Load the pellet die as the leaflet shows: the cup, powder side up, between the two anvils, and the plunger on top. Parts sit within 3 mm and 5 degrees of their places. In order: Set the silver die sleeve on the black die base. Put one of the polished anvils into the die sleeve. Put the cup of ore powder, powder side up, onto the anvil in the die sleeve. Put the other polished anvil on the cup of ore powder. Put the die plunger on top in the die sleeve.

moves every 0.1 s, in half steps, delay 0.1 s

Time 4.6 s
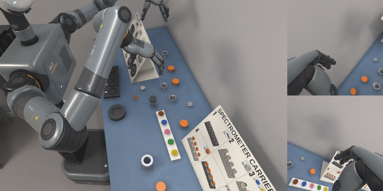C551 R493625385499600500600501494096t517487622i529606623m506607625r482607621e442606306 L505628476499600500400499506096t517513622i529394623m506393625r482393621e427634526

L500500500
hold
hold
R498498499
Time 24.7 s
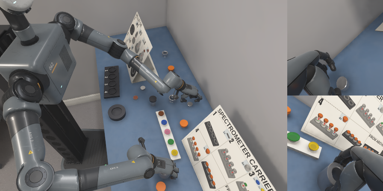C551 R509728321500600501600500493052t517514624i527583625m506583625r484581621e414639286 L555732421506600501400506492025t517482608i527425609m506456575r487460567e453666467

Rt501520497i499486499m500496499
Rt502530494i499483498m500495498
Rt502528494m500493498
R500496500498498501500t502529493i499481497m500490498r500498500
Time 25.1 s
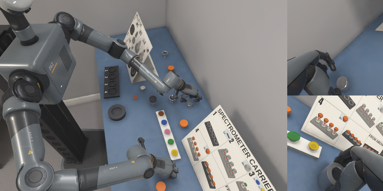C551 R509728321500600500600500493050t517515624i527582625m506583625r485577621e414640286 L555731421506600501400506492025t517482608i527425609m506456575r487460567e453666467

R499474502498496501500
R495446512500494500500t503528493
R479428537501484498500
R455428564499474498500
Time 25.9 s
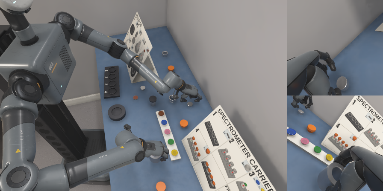C551 R497715337501600499599499516050t516516624i527582625m506583625r485576621e409631283 L555731421506600501400506492025t517482608i527425609m506456575r487460567e453666467

R435496590501468502500
R435496590501470502500
R435496590500470500500
R435496590500470500500
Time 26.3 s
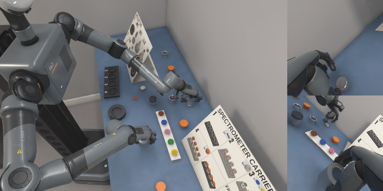C551 R483715356500600499592500539050t516516624i527582625m506583625r485576621e409632283 L555732421506600501400506492025t517482608i527425609m506456575r487460567e453666467

R437498587500470500500
R437498587500470500500t505528493
R435496590500468500500
R435496590500468500500
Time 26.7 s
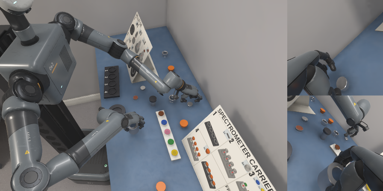C551 R470715375501600499581500559050t516516624i527582625m506583625r485576621e413637286 L555732421506600501400506492025t517482608i527425609m506456575r487460567e453666467

R435496590500470500500
R437496587500470500500
R437498583500470500500
R442502578501474502500
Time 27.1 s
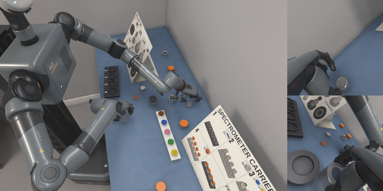C551 R456716394501600499565500576050t517516624i527582625m506583625r485576621e420646292 L555732421506600501400506492025t517482608i527425609m506456575r487460567e453666467

R458508559500484500500
R473512536
R488506516
R495500503
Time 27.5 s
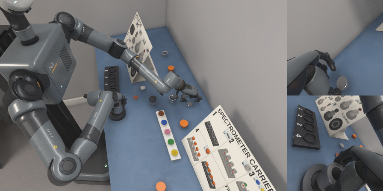C551 R447718407501600499555500583050t518516624i527582625m506583625r485576621e426655299 L555732421506600501400506492025t517482608i527425609m506456575r487460567e453666467

hold
hold
R495496497502500501500
R492500494
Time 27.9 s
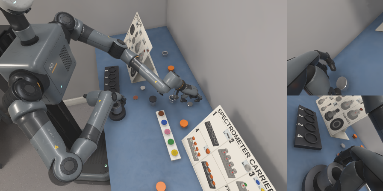C551 R446719408501600499555500583050t518516624i527582625m506583625r485576621e426655300 L555732421506600501400506492025t517482608i527425609m506456575r487460567e453666467

R493502496
R498502499
R500504500
R500508500
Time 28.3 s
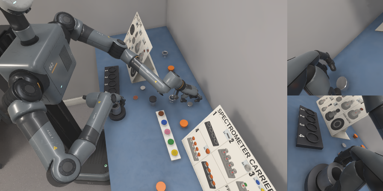C551 R445720407501600500555499583050t518516624i527582625m506583625r485576621e425655299 L555732421506600501400506492025t517482608i527425609m506456575r487460567e453666467

R498508501
R498508501
R498506501
R500504500
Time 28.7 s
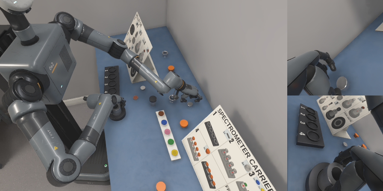C551 R445723407501600500555499583050t518516624i527582625m506583625r485576621e424656299 L555732421506600501400506492025t517482608i527425609m506456575r487460567e453666467

hold
hold
L502520501
Rt502529493 L504540501
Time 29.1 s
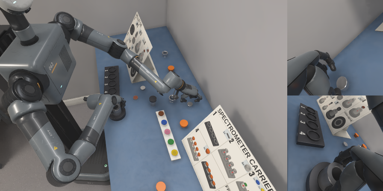C551 R445723407501600501555499583050t517516624i527582625m506582625r485576621e424657299 L555732421506600501400506492025t517482608i527425609m506456575r487460567e453666467

L503544497
L501534498498498501500
L500518500
L498506501500500500500
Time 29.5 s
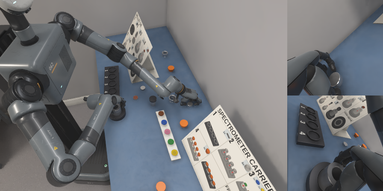C551 R445723407501600501555499583050t517516624i527582625m506582625r485576621e424657299 L555740421505600500401505491025t517482607i527425609m506456575r487460567e453667461

hold
L501506502
Lt500502501
hold
R500504500t502522496i499486498m500492498 L501504502t500498501i500502500
Rt501507500i500495500m500497500 L499498502t500496501i499505501
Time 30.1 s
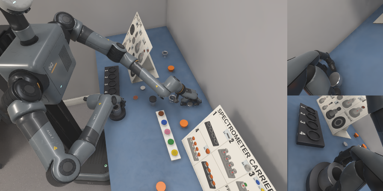C551 R445723407501600500556499583050t517516624i527582625m506582625r485576621e424657299 L555740421505600500400505492025t517482607i527425609m506456575r487460567e453667460

R500502500t500499500i500501500m500501500r500501500 L499490502i499505500
R500500500t500499500i500501500m500501500r500502500 Lt500496500i499505500
R499494498t500499500i500502500m500502500r500503500 Li499505500
R501470498t500499500i500502500m500503500r500503500 L499498498i499505500
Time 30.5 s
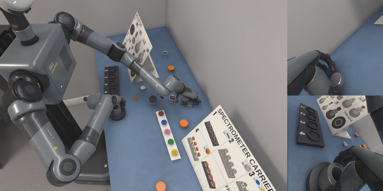C551 R445723407501600500555499583054t516513624i527584625m506584625r485577621e424657299 L555739421505600500400505492018t517478608i526430609m506456575r487460567e453667462

R509442495500502500500t500494500i500505500m500506500r499507500 Lt500502500i500501500
R524420489500504500500t500488500i501510500m500510500r499513500 Lt501496498i500505497m500500498r500500499
R540410481500506500500t500490500i501508500m500506500 Lt501489497i499510495m500500497r500500497
R555410473500506500500i500502500m500501500 Lt502485495i499513493m500500497
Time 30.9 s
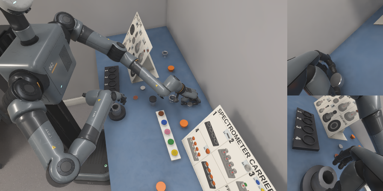C551 R447712405501600500557499582066t516508624i528590625m506591625r484585621e426650297 L555739421505600500400505492017t517478608i526433609m506456575r487460567e453667462

R564418468500506500500t500499500i500497500m500498500 Lm500500497r500500497
R568418467500506500500 Lt503484495i499514494m500500497r500500497
R566416468501506502500 Lm500500497r500500497
R558412470501506502500 Lm500500497r500500497
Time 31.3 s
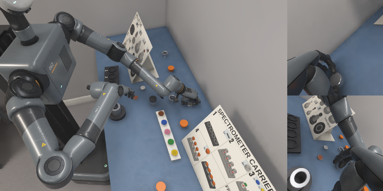C551 R461694399501600500560499580072t516502624i528591625m506592625r483591621e427636293 L555739421505600500400505492014t516476608i526434608m506456570r487460563e453667462

R553408473500506500500 Li499515493m500500497r500500497
R548404477500506500500
R542400480500508500500 Lt503485494m500500497r500499498
R538402481
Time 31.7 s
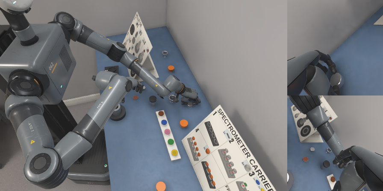C551 R472674393500600500564499577072t516502624i528591625m506591625r483591621e427626291 L555738421505600500400505492014t516475608i526434609m506456567r487460559e453667462

R535414482498506501500
R527454486 Lm500499498r500499499
R518492491500502500500
R509508495
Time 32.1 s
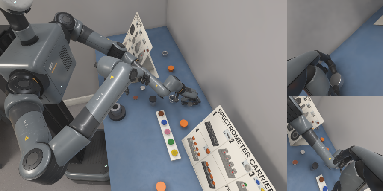C551 R480657389500600500567500574072t516502624i528591625m506591625r483591621e428620292 L555738421505600500400505492014t516475608i526434609m506456564r487459558e453667462

hold
hold
hold
hold
hold
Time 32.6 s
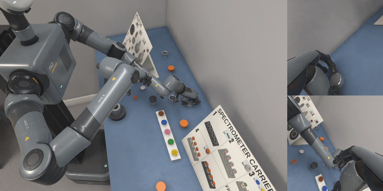C551 R481658389500600500567500574072t516502624i528591625m506591625r483591621e427621291 L555738421505600500400505492014t516475608i526434609m506455563r487458557e453667462

Rt500498500i500502500m500494499r500499500
Rt501494500i501507501m500477491r501484497
Rt500489499i501511500m500458470r503462482
Rt500488498i501511498m500462457r503454459
Rt500491498m500479466r502469451
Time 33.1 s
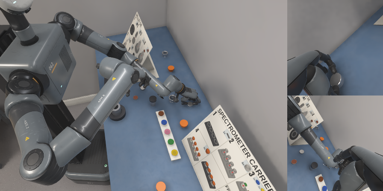C551 R481658389500600500567500574068t516494623i529601625m506556604r486561610e427621291 L555738421505600500400505492014t516475608i526434609m506455563r487458557e453667462

hold
Rm500498493
Rm500500495
hold
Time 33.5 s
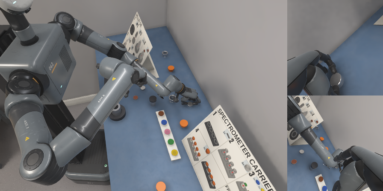C551 R481658389500600500567500574068t517487622i529601625m506543577r487540567e427621291 L555738421505600500400505492014t516475608i526434609m506455563r487458557e453667462

hold
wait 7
Lt505485494r500499499
hold
hold
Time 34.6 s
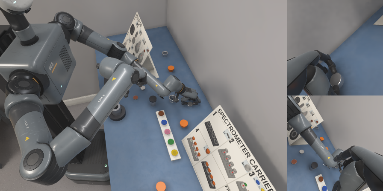C551 R481658389500600500567500574069t517487622i529601625m506544575r487540567e428621291 L555738421505600500400505492014t516475608i526434609m506455563r486457557e453667462

hold
hold
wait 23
Rt500509502i500499500 L495476495500502500500
Rt500515502i499494500 L489452489500508500500e503494543
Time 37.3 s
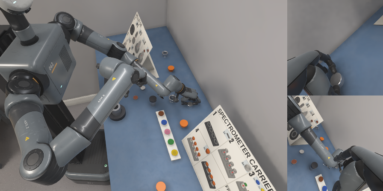C551 R481658389500600500567500574069t517487622i529602625m506544575r487540567e428621291 L555738421505600500400505492014t517475608i526434609m506455563r486457556e453667462

Rt500516498i499491500 L478438479498520501500e504490555
Rt500512494i499492499 L466438468499530502500
Rt500511487i499492493 L458440460499536502500
Rt500511487i499490488 L455446454497536503500
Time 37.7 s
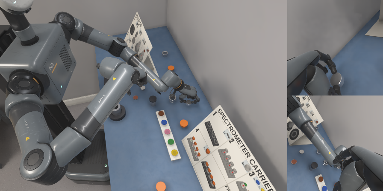C551 R481658389500600500567500574046t517505621i528591625m506544575r487540567e427621291 L551727416505600499400505505014t517475608i526434609m506455563r486457556e453666472

Rt500509490i499489485 L451452455497536505500
Rt500503496i499491490 L445456459497538505500
Rt501502499i500496496 L437462465497538503500
Rt500502500i500501501 L429470474497536503500e492490546
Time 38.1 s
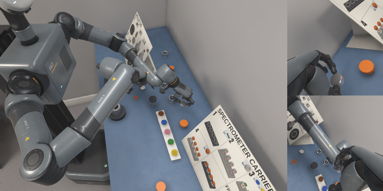C551 R481658389500600500567500574027t517517608i527577610m506544575r487540567e427621291 L540717406502600496405504531014t517475608i526434609m506455563r486457556e452664480

Rt500501500i500499500 L423478483497536503500e489488551
L419488493497538505500
L417496500497538505500
L418500503497536503500
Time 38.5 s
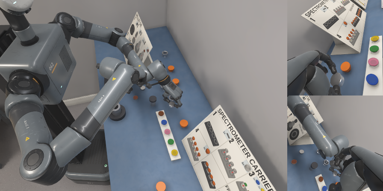C551 R481658389500600500567500574025t517518608i527576610m506544575r487540567e427621291 L524712402499600493417503556014t517475608i526434609m506455563r486457556e449662491

L419504505497536503500
L419504507497538505500
L417504508497538505500
L419502505497536505500
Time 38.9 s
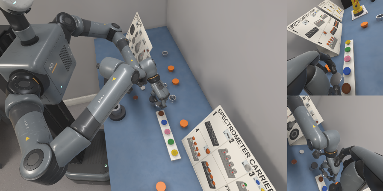C551 R481658389500600500567500574025t517518608i527575609m506544575r487540567e428621291 L506712403496600492435503576014t517475608i526434609m506455563r486457556e444660501

L417504506497538505500
L417502506497538503500
L417504508497536503500
L419504507497536505500e492476523
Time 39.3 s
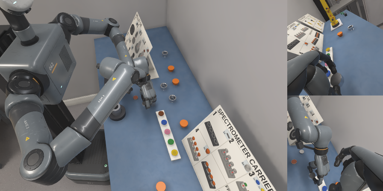C551 R481658389500600500567500574025t517518608i527575609m506544575r487540567e427621291 L488713404492599491458504591014t517475608i526434609m506455563r486457556e440657508

L419502505497538505500
L421502505497538503500
L419504507497536503500
L417504508497536505500
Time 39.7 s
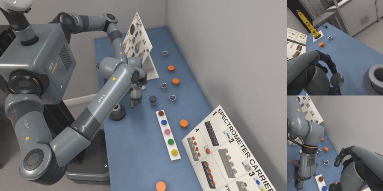C551 R481658389500600500567500574025t517518608i527575609m506544575r487540567e427621291 L471713406488599492484506599014t517475608i526434609m506455563r486457556e437653513

L417506508497536505500
L422510504497534503500
L441514503499522502500
L461518502
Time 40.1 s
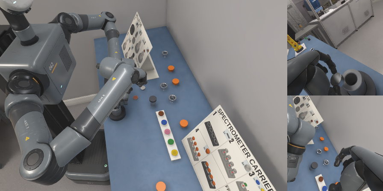C551 R481658389500600500567500574025t517518608i527575609m506544575r487540567e428621291 L453715407484598493510509599014t517475608i526434609m506455563r486457556e435652515

L480512501
hold
hold
hold
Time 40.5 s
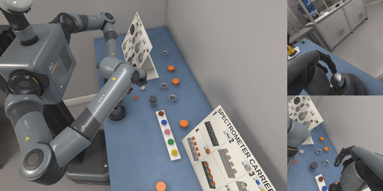C551 R481658389500600500567500574025t517518608i527575609m506544575r487540567e428621291 L447717407483598494513508599014t517475608i526434609m506455563r486457556e433653516

L501502498
L499504498t502485494
L499506498
L500508500
L500508500
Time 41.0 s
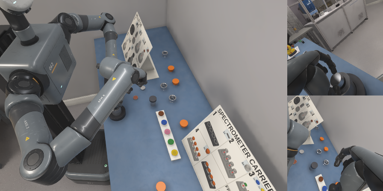C551 R481658389500600500567500574025t517518608i527575609m506544575r487540567e428621291 L448718407483598494513508599014t516475608i526434609m506455563r486457556e434654515

L500508500
hold
L502502499
hold
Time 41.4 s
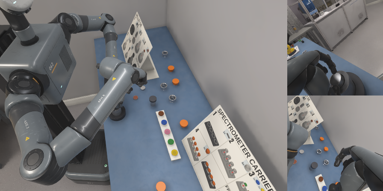C551 R481658389500600500567500574025t517518608i527575609m506544575r487540567e428621291 L448720407483598494513508599014t516475608i526434609m506455563r486457556e433654515

L504500499
L502502499499500496500
R500500500 L502502499498500492500
L499502502497500488500
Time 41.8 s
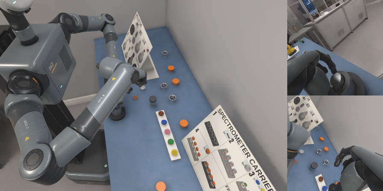C551 R481658389500600500567500574025t517518608i527575609m506544575r487540567e427621291 L448720407484598494513509599014t516475608i526434609m506455563r486457556e433655515

L499502502498500484500
L498502501498500484500
L498500501498500486500
L498500501497500490500
